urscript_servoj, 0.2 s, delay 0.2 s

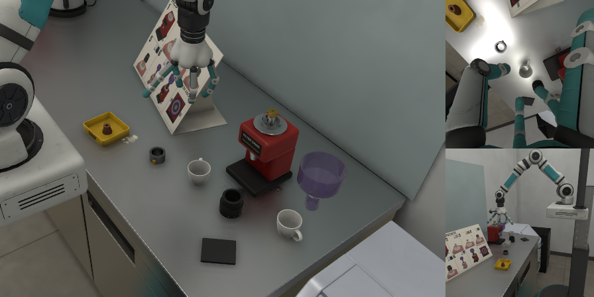R joints -19 37 103 0 40 101, 569 172 261, 0 0 -100, 13 -99 0, 61, tips 0 -39 147, 111 -36 131, 22 31 147, -23 31 146, -113 -37 129. Torso joints 882. Base. Camera -45 -662 975, 50 56 -66, 79 -60 9
servoj([-0.3249, 0.6465, 1.7919, -0.0030, 0.7006, 1.7653])
rq_move(157)
set_thumb([0.000, -0.039, 0.147])
set_index([0.111, -0.036, 0.131])
set_middle([0.022, 0.031, 0.147])
set_ring([-0.023, 0.031, 0.146])
set_little([-0.113, -0.037, 0.129])
set_torso([0.882])
set_base([0.000, 0.000, 0.0000])

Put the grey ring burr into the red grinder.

servoj([-0.4278, 0.7628, 1.8536, -0.0016, 0.5166, 1.6354])
set_index([0.113, -0.037, 0.129])
set_ring([-0.022, 0.032, 0.146])
set_base([0.000, 0.000, 0.0003])
